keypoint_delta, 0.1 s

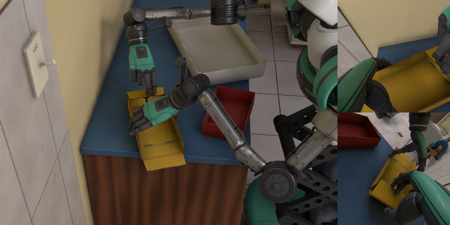R -71 917 1215, 0 100 -2, 24 -2 -97, 44, tips 15 21 124, 24 86 125, 6 73 125, -10 42 63, -22 40 58. L -48 938 1065, -6 94 34, 98 -1 22, 96, tips 15 20 118, 21 -113 120, 4 -112 122, -12 -116 116, -31 -124 84. Base. Camera 981, 0 65 76, 100 1 0

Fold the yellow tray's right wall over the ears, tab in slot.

R497507514503505484507492470t500495500i500502500m500504500r500500501l500500500 L499502500502500501502502502t499487504i499507503m500510502r500500500l500500500 B500500500
